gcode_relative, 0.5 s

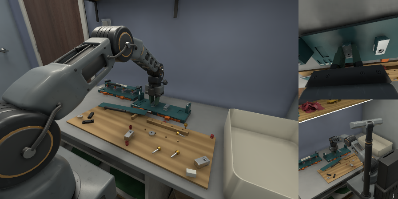R 657 10 43, 1 0 -100, -5 -100 0, 21. Base. Camera 11 -287 377, 81 42 -41, 46 -89 1

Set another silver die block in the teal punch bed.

G91 G1 X0.0 Y0.0 Z0.0 A-0.1 B0.2 C0.0 S36.5
